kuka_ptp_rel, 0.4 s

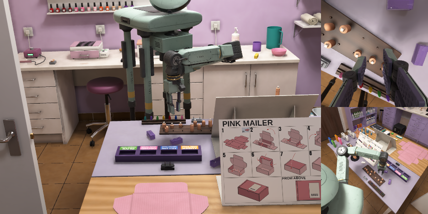R joints -26 111 77 117 66 92 -92, 552 -241 129, 0 1 -100, -2 -100 -1, 27. Torso joints 600. Base. Camera 1973 -1147 830, -80 47 -38, 52 86 -4

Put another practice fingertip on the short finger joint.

PTP_REL {A1 5.58, A2 -1.54, A3 5.08, A4 1.26, A5 3.60, A6 -3.98, A7 -2.26}
